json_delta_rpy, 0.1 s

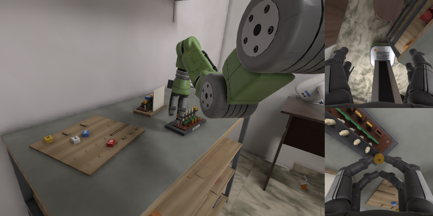R 227 -546 75, 12 2 -99, -18 98 0, 20, tips 19 -17 146, 18 19 146, -18 8 143, -18 -7 142. L 452 78 190, 0 0 -100, 0 -100 0, 126, tips 18 74 147, 18 -74 147, -18 -74 147, -18 74 147. Base. Camera 190 102 357, 13 -92 -37, -99 -16 6

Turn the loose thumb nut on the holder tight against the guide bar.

{"right": {"position": {"x": -1.8, "y": 3.2, "z": 0.1}, "rotation": {"roll": 0.0, "pitch": 0.0, "yaw": 12.2}, "grip": 0.17, "index": {"index_x": 0.0, "index_y": 0.9, "index_z": 0.1}}, "left": {"position": {"x": 0.4, "y": -0.1, "z": -0.1}}}
